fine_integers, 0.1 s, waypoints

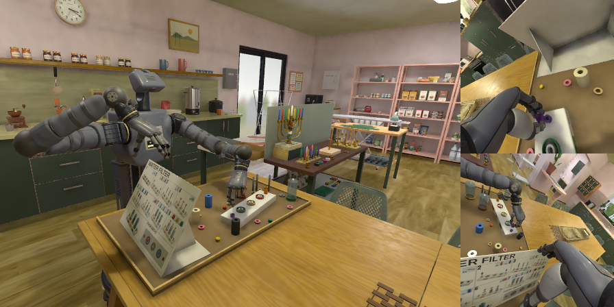R 446 -297 1114, 0 -1 -100, 87 50 0, 96, tips 15 -12 123, 21 106 124, 4 106 125, -13 107 122, -28 104 102. L 627 -19 874, 0 0 -100, -27 96 0, 9, tips 15 -34 125, 25 -58 126, 6 -59 125, -10 -41 57, -22 -42 51. Base. Camera 1123 -863 1361, -50 82 -27, 85 53 3
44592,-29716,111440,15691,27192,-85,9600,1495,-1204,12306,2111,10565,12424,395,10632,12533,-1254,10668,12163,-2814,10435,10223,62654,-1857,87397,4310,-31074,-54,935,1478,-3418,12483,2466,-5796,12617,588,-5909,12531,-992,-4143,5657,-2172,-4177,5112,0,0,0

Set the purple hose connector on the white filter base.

44576,-29682,111454,15875,27105,75,9600,1492,-1200,12307,2113,10562,12425,393,10631,12533,-1256,10666,12164,-2815,10434,10224,63437,-2953,86096,4219,-31169,-48,0,1673,-4784,12085,2255,-4939,12314,576,-5406,12328,-1008,-4265,5616,-2137,-4183,5060,1,0,0
